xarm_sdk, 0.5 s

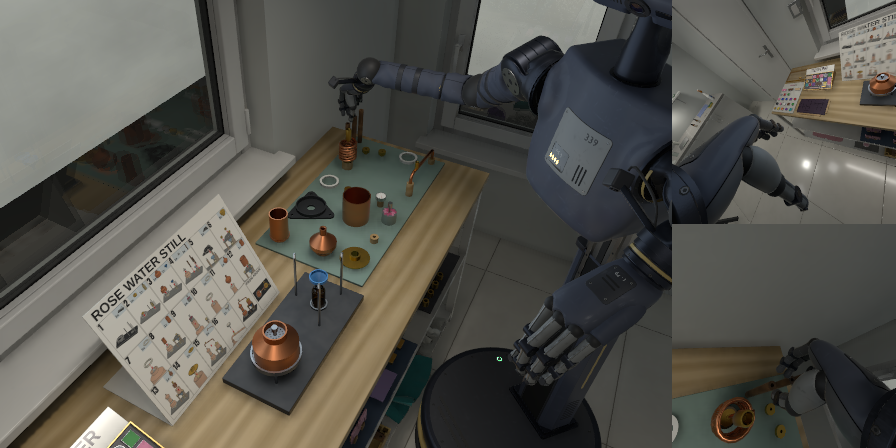R 250 -796 164, 0 0 -100, 4 -100 0, 25, tips 15 27 124, 23 67 125, 6 67 125, -10 40 66, -21 39 60. L 410 351 521, 0 0 -100, -100 0 0, 96, tips 15 12 123, 21 -106 124, 4 -106 125, -13 -107 122, -28 -104 102. Base. Camera 810 645 1077, -26 -70 -66, -94 33 2
right.set_servo_cartesian([250.1, -795.6, 164.0, 179.8, 0.1, 2.5])
right.set_gripper_position(219)
right.move_thumb(14.7, 27.1, 124.1)
right.move_index(23.4, 66.8, 125.3)
right.move_middle(6.1, 66.9, 125.3)
right.move_ring(-9.9, 40.2, 66.0)
right.move_little(-21.4, 39.3, 59.7)
left.set_servo_cartesian([410.2, 350.9, 520.9, 179.9, -0.2, -89.8])
left.set_gripper_position(850)
left.move_thumb(15.0, 12.0, 123.1)
left.move_index(21.1, -105.7, 124.2)
left.move_middle(4.0, -106.2, 125.3)
left.move_ring(-12.5, -106.9, 121.5)
left.move_little(-28.1, -104.4, 102.2)
base.move(0.0, 0.0, 0.0)

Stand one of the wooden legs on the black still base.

right.set_servo_cartesian([249.5, -795.5, 126.4, 179.9, 0.1, 2.4])
right.set_gripper_position(237)
right.move_thumb(14.8, 25.9, 124.1)
right.move_index(23.2, 67.8, 125.3)
right.move_middle(6.1, 67.9, 125.3)
right.move_ring(-10.0, 40.6, 65.4)
right.move_little(-21.1, 39.3, 59.7)
left.set_servo_cartesian([410.4, 351.0, 520.8, 179.9, -0.2, -89.8])
base.move(0.0, -0.1, 0.0)
